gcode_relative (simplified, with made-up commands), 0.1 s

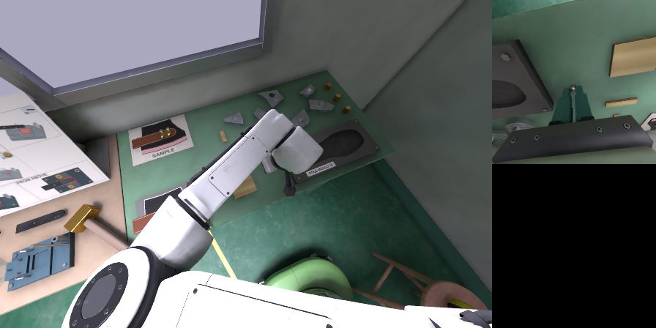R 670 14 37, 31 0 -95, 0 100 0, 11. Base. Head -22 67. Camera 496 173 552, 36 -15 -92, -38 -93 0

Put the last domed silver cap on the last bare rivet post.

G91 G1 X-0.4 Y11.9 Z12.0 A0.2 B-0.1 C-1.5 S0.2
